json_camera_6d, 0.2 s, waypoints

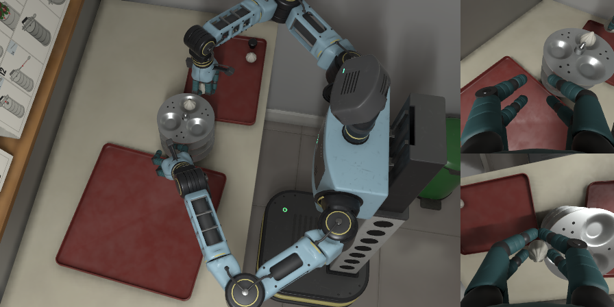R -69 -202 1689, 6 45 89, -31 86 -42, 0, tips 19 -5 130, 19 8 130, -19 23 131, -19 -21 131. L -176 6 1593, -35 -31 89, 89 -39 21, 28, tips 19 22 131, 19 -22 131, -19 -23 131, -19 23 131. Base. Camera 2390, 3 -44 -90
{"right": {"position": [-0.069, -0.202, 1.689], "rotation": [0.950, 0.249, -0.188, -0.307, 0.856, -0.415], "gripper": 0.000, "thumb": [0.019, -0.005, 0.130], "index": [0.019, 0.008, 0.130], "middle": [-0.019, 0.023, 0.131], "ring": [-0.019, -0.021, 0.131]}, "left": {"position": [-0.176, 0.006, 1.593], "rotation": [-0.282, -0.867, -0.412, 0.894, -0.392, 0.215], "gripper": 0.028, "thumb": [0.019, 0.022, 0.131], "index": [0.019, -0.022, 0.131], "middle": [-0.019, -0.023, 0.131], "ring": [-0.019, 0.023, 0.131]}, "base": [0.000, 0.000, 0.000]}

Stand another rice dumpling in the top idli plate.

{"right": {"position": [-0.073, -0.129, 1.639], "rotation": [0.974, 0.166, -0.155, -0.218, 0.874, -0.433], "gripper": 0.000, "thumb": [0.019, -0.003, 0.130], "index": [0.019, 0.004, 0.129], "middle": [-0.019, 0.018, 0.130], "ring": [-0.019, -0.017, 0.130]}, "left": {"position": [-0.176, 0.007, 1.593], "rotation": [-0.281, -0.867, -0.412, 0.895, -0.392, 0.214], "gripper": 0.028, "thumb": [0.019, 0.022, 0.131], "index": [0.019, -0.022, 0.132], "middle": [-0.019, -0.023, 0.131], "ring": [-0.019, 0.023, 0.131]}, "base": [0.000, 0.000, 0.000]}
